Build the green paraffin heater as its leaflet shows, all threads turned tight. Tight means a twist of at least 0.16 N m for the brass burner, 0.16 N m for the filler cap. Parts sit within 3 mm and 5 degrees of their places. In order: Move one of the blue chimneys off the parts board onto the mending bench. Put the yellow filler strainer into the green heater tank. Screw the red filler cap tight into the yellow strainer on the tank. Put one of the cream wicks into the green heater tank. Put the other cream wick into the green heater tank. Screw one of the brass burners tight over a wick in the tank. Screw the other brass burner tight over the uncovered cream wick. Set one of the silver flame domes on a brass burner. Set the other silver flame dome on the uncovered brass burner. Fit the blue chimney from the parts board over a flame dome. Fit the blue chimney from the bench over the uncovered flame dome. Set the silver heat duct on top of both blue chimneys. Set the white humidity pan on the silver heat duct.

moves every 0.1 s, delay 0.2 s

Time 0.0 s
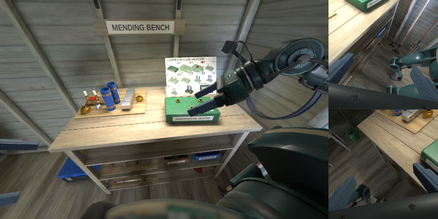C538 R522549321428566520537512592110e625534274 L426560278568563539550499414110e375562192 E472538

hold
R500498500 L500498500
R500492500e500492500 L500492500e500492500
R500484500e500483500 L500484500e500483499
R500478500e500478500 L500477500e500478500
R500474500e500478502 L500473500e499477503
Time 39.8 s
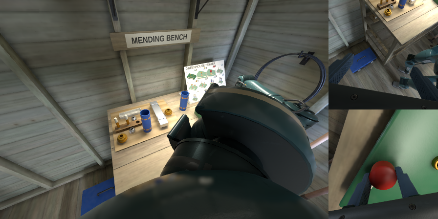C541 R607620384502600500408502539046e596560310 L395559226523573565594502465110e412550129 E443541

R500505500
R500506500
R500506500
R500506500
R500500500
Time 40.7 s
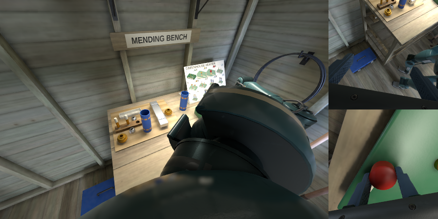C541 R607622384502600500408502539046e596560310 L395559226523573565594502465110e412550129 E443541

hold
R499500500500523500500
R499500500500546500500e498506499
R499500500500555500500
R499500500500556500500e497509499
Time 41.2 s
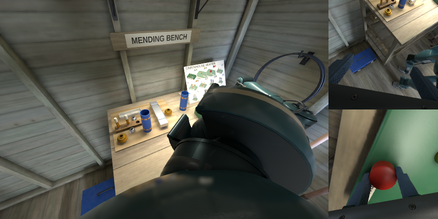C541 R607622384502600500419502559046e596560310 L395559226523573565594502465110e412550129 E443541

R499501500500557500500
R498501501500557500500e496510500
R498501501500557500500
R498501501500556500500e496509500
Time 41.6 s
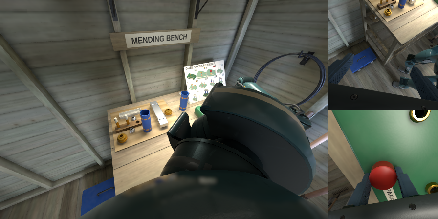C541 R607622384502600500478501597046e595563310 L395559226523573565594502465110e412550129 E443541

R498501502500557500500
R498501502500557500500e495510501
R498501502500556500500
R498501502500557500500e494512502
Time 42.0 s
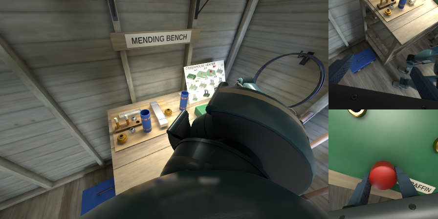C541 R608623384502600500565499576046e594567310 L395559226523573565594502465110e412550129 E443541

R498501503500557500500
R498501503500557500500e492512503
R499501503501556500500
R499502503501556499500e492512503
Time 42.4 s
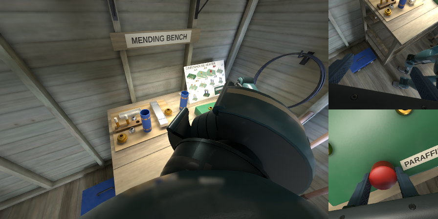C541 R607622384502600499600498504046e592571311 L395559226523573565594502465110e412550129 E443541

R499502503500557499500
R499502503500557499500e496504502
R500502503500556499500e500500501
R500502502500556499500
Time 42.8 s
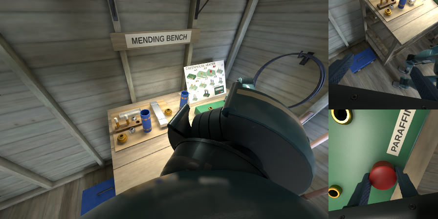C541 R607623384502600500577499436046e589576312 L395559226523573565594502465110e412550129 E443541

R500502502500557499500e500500501
R500502502500557500500
R500502502500556500500e500499501
R500502501500557500500
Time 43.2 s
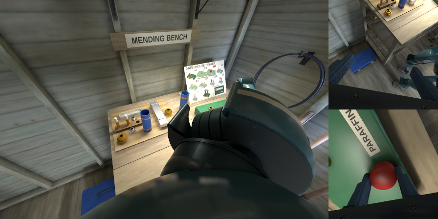C541 R607623384502600500495500400046e588576311 L395559226523573565594502465110e412550129 E443541

R500502501500558500500e500500501
R500502501499557500500
R499502501500557500500
R499502500500553500510
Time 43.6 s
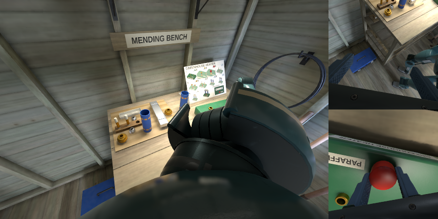C541 R607623384502600500423502436046e588576312 L395559226523573565594502465110e412550129 E443541

R499502500500534500509
R499501500500513500500
hold
hold
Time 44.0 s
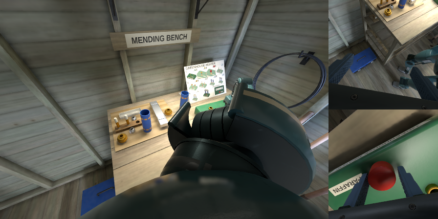C541 R607623384502600500400502492055e586579312 L395559226523573565594502465110e412550129 E443541

hold
R500500500500477500500
R501500500500454500500e507491498
R501500500500444500500
R500500500500443500500e508489498
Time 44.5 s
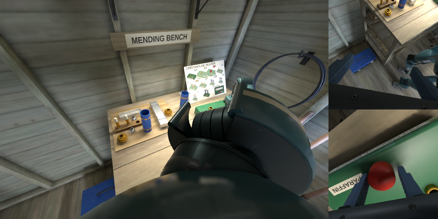C541 R607623384502600500402502480055e587578312 L395559226523573565594502465110e412550129 E443541

R500500500500444500500
R500499500500443500500e506490498
R501499500500444500500
R501500500500443500500e505491499
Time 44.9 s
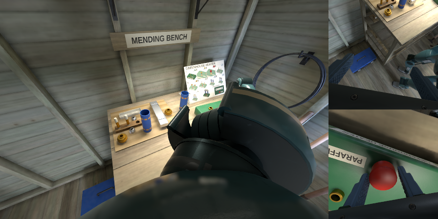C541 R607623385502600500448501414055e590573311 L395559226523573565594502465110e412550129 E443541

R501500500500443500500
R500500500500443501500
R500500500500444500500e504491499
R500500500500444500500
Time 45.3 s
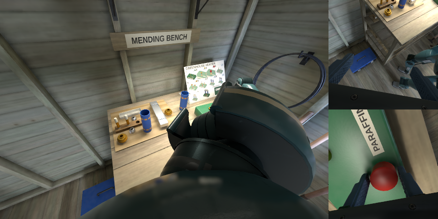C541 R607623385502600500529500404055e593569310 L395559226523573565594502465110e412550129 E443541

R500500500500444500500e503493499
R500500500500443500500
R500500500500443500500e503494499
R500499500500444500500
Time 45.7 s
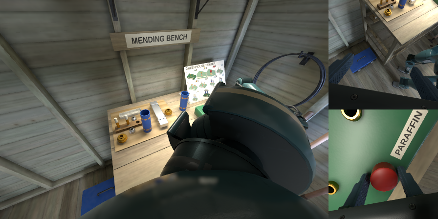C541 R607623385502600500590498456055e594565310 L395559226523573565594502465110e412550129 E443541

R500499500500444501500e502494500
R500499500500444500500
R501500500500443500500e501495500
R500500500500444500500
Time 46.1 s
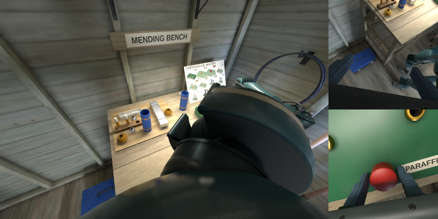C541 R607623384502600500593498537055e596561310 L395559226523573565594502465110e412550129 E443541

R500501500500444500500e501496500
R500500500500447500500
R500500500500466500500
R500500500500487500500
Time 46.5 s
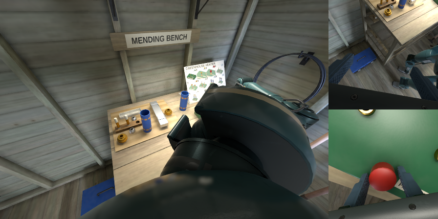C541 R607623384502600500536499593055e596559310 L395559226523573565594502465110e412550129 E443541

hold
hold
R500500500500501500481
hold
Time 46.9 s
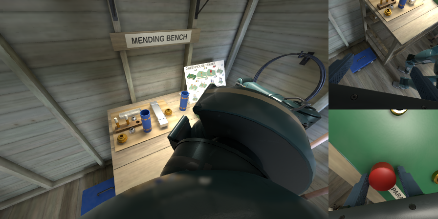C541 R607623384502600500506499600055e597558310 L395559226523573565594502465110e412550129 E443541

hold
hold
R500500501500503500500
R500500501500521500500e499504500
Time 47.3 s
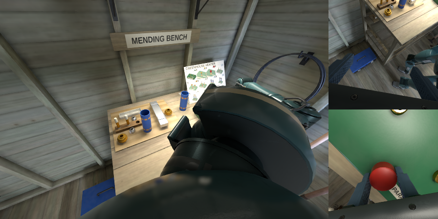C541 R607623384502600500507500600046e597558310 L395559226523573565594502465110e412550129 E443541

R500500501500541500500
R500500501500552500500e498506500
R500500501500554500500
R500500501500555500500e498506500
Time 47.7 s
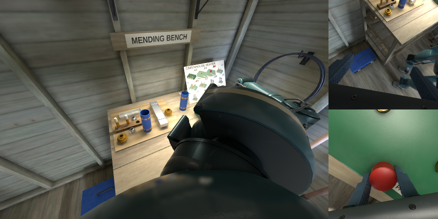C541 R607623384502600500535499594046e596559310 L395559226523573565594502465110e412550129 E443541

R500500501500554500500
R500500501500554500500e497508500
R500500501500554500500
R500500501500553500500e497508500
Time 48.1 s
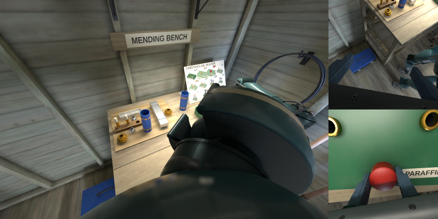C541 R607623384502600500591498541046e596561310 L395559226523573565594502465110e412550129 E443541

R500500501500554500500
R500500501500553500500e496510500
R499500501500553500500
R499501501500553500500
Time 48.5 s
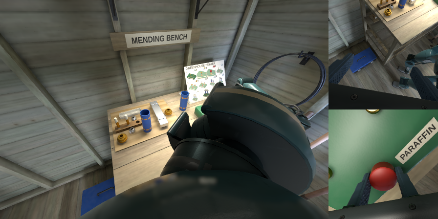C541 R607623384502600500593498464046e595564310 L395559226523573565594502465110e412550129 E443541

R499501501500553500500e496509501
R499501501500554500500
R499501501500553500500e494511502
R499501501500553500500
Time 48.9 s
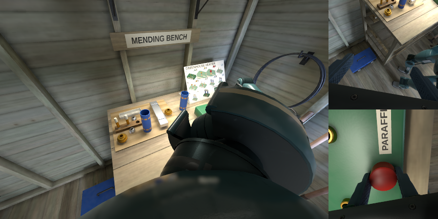C541 R607623384502600500542499409046e593568310 L395559226523573565594502465110e412550129 E443541

R499501501500551500500
R499501501500541500500e495509503
R499501501500528500500
R499501501500522500500
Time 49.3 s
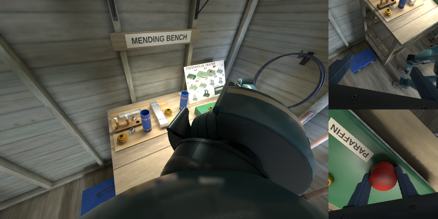C541 R607624384502600500475501403046e591572310 L395559226523573565594502465110e412550129 E443541

R499501501499520500500
R500500500500498500500
hold
hold
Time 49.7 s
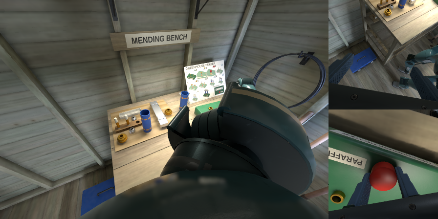C541 R607623384502600501439502421046e590574311 L395559226523573565594502465110e412550129 E443541

hold
hold
R500500500500499500513
hold
hold
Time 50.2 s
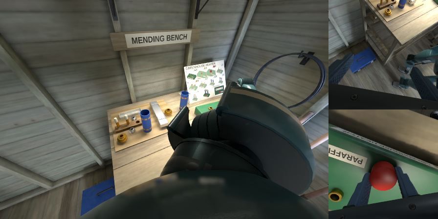C541 R607623384502600501442502419046e591573310 L395559226523573565594502465110e412550129 E443541

hold
hold
hold
R498487500500499500500
R493473499500496500500
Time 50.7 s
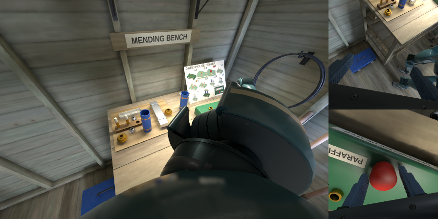C541 R607623384502600501443502418059e591573310 L395559226523573565594502465110e412550129 E443541

R483462498500491499500e510483496
R473459496499486498497e514473494
R463462494499480498500e516465494
R456468494499477498500e513463497
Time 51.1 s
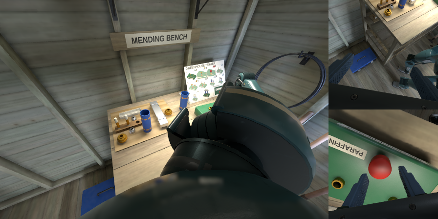C541 R604614384502600501448502415059e593569309 L395559226523573565594502465110e412550129 E443541

R452473494499475498500e509464501
R449476494499473498500e504471506
R448480493499472498500e501474509
R448482493499473498497
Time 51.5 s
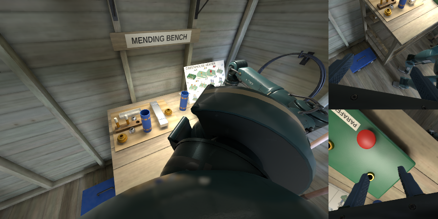C541 R586600381506600501478502403056e598554308 L395559226523573565594502465110e412550129 E443541

R446485493500472498500
R446486494500471498496
R446488494500472498500
R445489494501472498500e486497526
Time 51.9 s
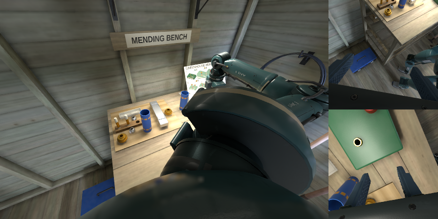C541 R563592378509600503519501402053e598546313 L395559226523573565594502465110e412550129 E443541

R445491494501471498500e483498528
R445491494501471498497e481495530
R445493494502471498500e477493531
R444494493502471498500e475496531
